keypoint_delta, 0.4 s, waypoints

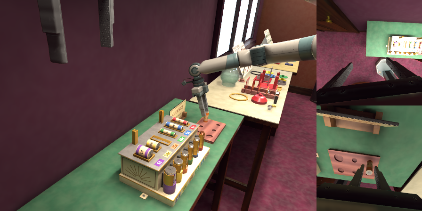R 298 613 1228, 29 94 -17, 51 0 86, 38. L -123 88 417, 0 100 0, 34 0 94, 128. Base. Camera 673, 2 43 90, 100 -4 0

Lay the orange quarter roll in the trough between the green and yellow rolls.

R500526500500501500500501500 L500500500 B500500500
